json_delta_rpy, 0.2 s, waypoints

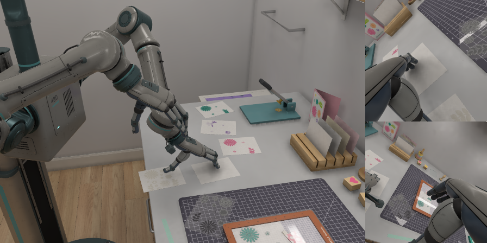R 493 -180 1071, 0 0 -100, 98 22 0, 93, tips 15 -10 122, 21 103 119, 4 105 123, -13 105 119, -28 102 98. L 529 10 788, -12 -2 -99, -90 -43 12, 93, tips 15 37 105, 21 -131 99, 4 -129 104, -12 -132 100, -32 -124 77. Camera 700 -842 1508, -19 83 -52, 98 21 -2

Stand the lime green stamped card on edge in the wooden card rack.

{"right": {"position": {"x": 0.3, "y": -0.3, "z": 0.1}}, "left": {"position": {"x": 9.9, "y": -9.5, "z": 1.1}, "rotation": {"roll": 0.0, "pitch": 0.1, "yaw": 6.0}, "thumb": {"thumb_x": 0.0, "thumb_y": 0.2, "thumb_z": 0.0}, "index": {"index_x": -0.1, "index_y": 0.2, "index_z": 0.2}, "middle": {"middle_x": 0.0, "middle_y": -2.3, "middle_z": -1.7}, "ring": {"ring_x": 0.1, "ring_y": 0.7, "ring_z": 0.3}, "little": {"little_x": 0.2, "little_y": -0.5, "little_z": 0.1}}}
